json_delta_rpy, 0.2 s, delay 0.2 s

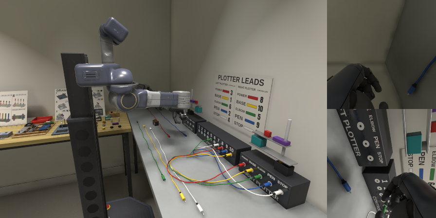R 464 47 101, 6 -66 -75, 100 5 3, 10, tips 17 29 107, 17 65 108, 6 43 74, -10 41 66, -21 39 60. L 464 800 97, 1 66 -75, -100 -3 -4, 10, tips 18 -29 107, 17 -65 108, 7 -44 74, -10 -40 66, -22 -39 59. Base. Camera 41 -895 486, 29 92 -27, 95 -30 -1

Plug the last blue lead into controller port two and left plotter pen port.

{"right": {"position": {"x": -0.1, "y": -2.6, "z": 0.2}}, "left": {"position": {"x": -0.2, "y": -2.4, "z": 2.6}, "grip": 0.11}, "base": {"forward": 0.1, "left": 1.3, "turn_left": 0.1}}
